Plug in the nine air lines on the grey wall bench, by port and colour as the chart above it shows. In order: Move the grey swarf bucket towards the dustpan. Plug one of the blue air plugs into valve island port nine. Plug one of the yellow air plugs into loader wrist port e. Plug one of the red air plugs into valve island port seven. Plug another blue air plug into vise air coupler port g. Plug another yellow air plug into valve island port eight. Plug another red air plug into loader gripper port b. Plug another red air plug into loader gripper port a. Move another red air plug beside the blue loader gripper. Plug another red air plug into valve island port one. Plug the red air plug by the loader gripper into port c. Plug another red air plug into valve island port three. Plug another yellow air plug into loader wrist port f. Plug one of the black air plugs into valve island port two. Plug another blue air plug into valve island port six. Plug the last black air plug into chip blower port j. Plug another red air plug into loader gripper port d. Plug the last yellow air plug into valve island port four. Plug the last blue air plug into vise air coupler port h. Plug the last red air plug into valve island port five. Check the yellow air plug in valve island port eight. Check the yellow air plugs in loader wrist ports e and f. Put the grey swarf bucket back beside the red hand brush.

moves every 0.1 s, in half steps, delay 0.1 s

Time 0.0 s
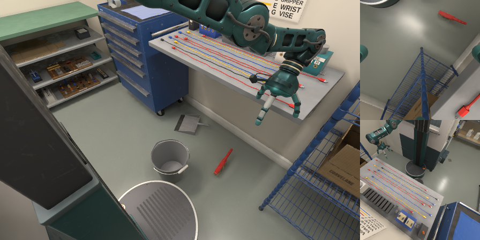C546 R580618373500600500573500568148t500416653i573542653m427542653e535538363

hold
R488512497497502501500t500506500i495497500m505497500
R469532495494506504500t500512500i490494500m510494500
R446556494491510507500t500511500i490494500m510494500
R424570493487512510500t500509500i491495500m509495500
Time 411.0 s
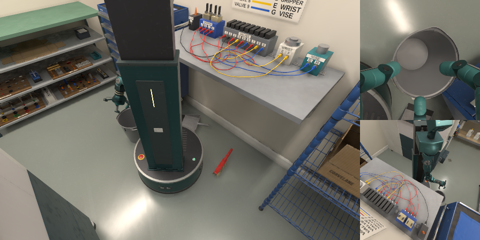C546 R380731507478594526527480594061t500461653i534519652m467519653e453653479

R500544500e500544500
R500544500e500544500
R500542500e500544500
R500544500e500544500
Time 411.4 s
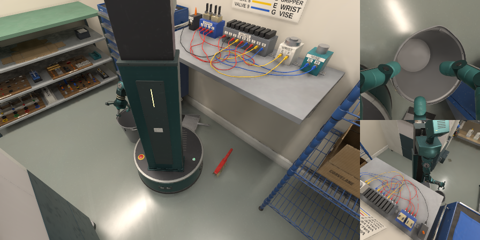C546 R380740507478594526527480594061t500461653i534519652m467519653e453663479

R500542500e500544500
R500544500e500544500
R500544500e500544500
R500546500e500544500
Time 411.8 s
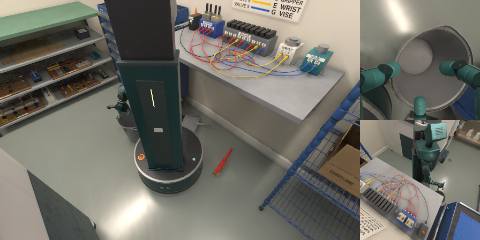C546 R380749507478594526527480594061t500461653i534519652m467519653e453672479

R500542500e500544500
R500544500e500544500
R500544500e500544500
R500542500e500544500
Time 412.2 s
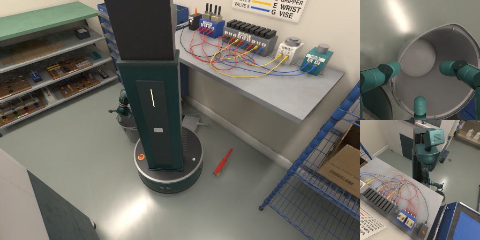C546 R380760507478594526527480594061t500461653i534519652m467519653e453683479

R500542500e500544500
R501542498e503544499
R501538498e503544499
R500528500e503542497
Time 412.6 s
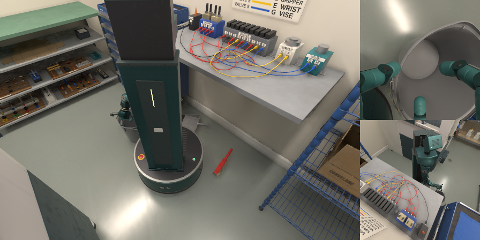C546 R380767507478594526527480594061t500461653i534519652m467519653e453690479

R500518500e503528499
hold
hold
R502520496t500501500i499500500m502499500
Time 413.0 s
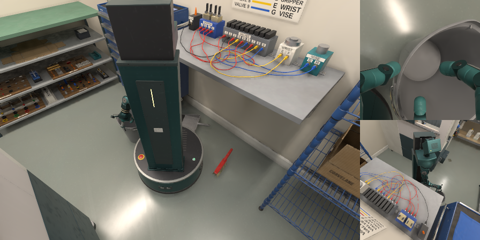C546 R380771507478594526527480594061t500461653i534519652m467519653e454695479

R503538493t500507500i494497500m507496500
R501548492t500512500i490494500m511494500
R501548494t500512500i490494500m511494500
R500548496t500505500i491495500m505497500
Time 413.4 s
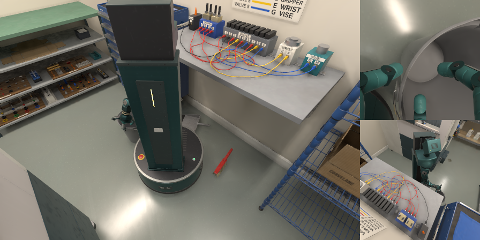C546 R381777506478594526527480594049t500467653i529517652m472516653e453695480

R502548496t500505500i496497500m504498500
R501546498t500503499i497498499m505497498
R500540500t500510496i490494495m513493494
R500524500t500502499i497498499m504498499
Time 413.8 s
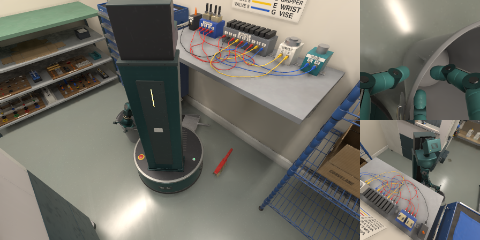C546 R381787505478594526527480594033t500475652i521512652m479512653e448694482

Rt500499501i501501501m497502501
Rm493504503
Rm494504503
Rt500502501i499499501m500500502
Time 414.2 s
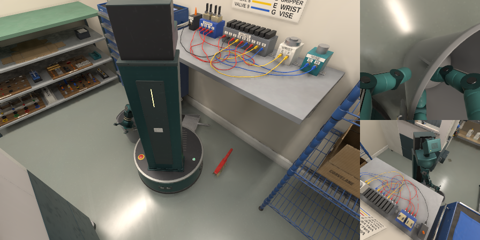C546 R381790505478594526527480594028t500477652i519511652m481511652e445693483

Rt500505500i497498500m504498500
Rt500505500i496498500m506496499
Rt500506500i496497500m506496499
Rt500505500i496498500m505497499
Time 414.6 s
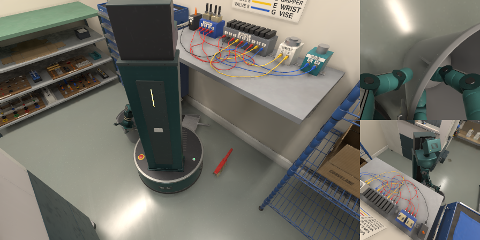C546 R381790505478594526527480594022t500481652i517510652m483510653e445693483

Rt500505500i496498500m505497500
Rt500505500i496497500m504497500
Rt500505500i496498500m504497500
Rt500500499i496497500m505497500
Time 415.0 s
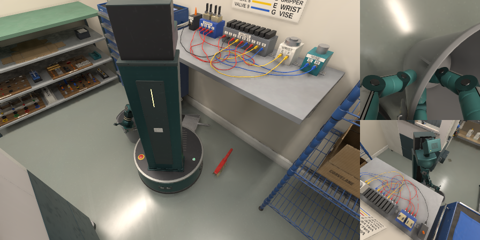C546 R381790505478594526527480594012t500486653i513507653m488507653e445693483

Rt500499499i495497500m506497499
R500502500m506496499
Ri495497500m507496499
Rm504498499
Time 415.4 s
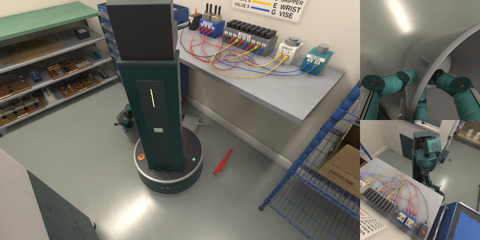C546 R381790505478594526527480594006t500485653i508505653m491505653e445693483

Rt500512494i486492491m515491490
Rt500523487i474485478m527484477
Rt500530480i467481466m535480465
Rt500528481i469482468
